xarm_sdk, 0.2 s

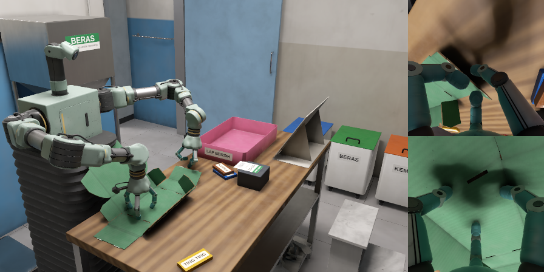R 444 -45 867, -1 1 -100, -51 86 1, 80, tips 0 -48 147, 41 24 147, -42 24 147. L 448 324 898, -4 -20 -98, 16 97 -20, 10, tips 0 -2 146, 16 -10 109, -16 -9 108. Base. Camera 1233 -961 1664, -45 81 -38, 88 48 1
right.set_servo_cartesian([443.9, -44.9, 867.4, 179.4, -0.1, -149.2])
right.set_gripper_position(478)
right.move_thumb(0.0, -47.7, 146.7)
right.move_index(41.4, 24.1, 146.8)
right.move_middle(-41.8, 24.1, 146.6)
left.set_servo_cartesian([448.1, 323.8, 897.9, -168.4, -0.3, 170.3])
left.set_gripper_position(60)
left.move_thumb(0.0, -1.6, 146.2)
left.move_index(16.3, -9.6, 108.7)
left.move_middle(-16.0, -9.2, 108.0)
base.move(0.0, 0.0, 0.0)

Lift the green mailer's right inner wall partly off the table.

right.set_servo_cartesian([443.2, -46.1, 844.3, 179.9, 0.0, -149.7])
right.set_gripper_position(592)
right.move_thumb(0.0, -50.9, 147.4)
right.move_index(46.6, 36.0, 149.1)
right.move_middle(-54.6, 28.7, 148.3)
left.set_servo_cartesian([450.2, 318.1, 875.0, -159.7, -0.3, 170.3])
left.set_gripper_position(59)
left.move_thumb(0.0, -0.8, 146.8)
left.move_index(16.3, -9.6, 108.6)
left.move_middle(-16.3, -9.6, 108.4)
base.move(0.1, 0.1, 0.0)
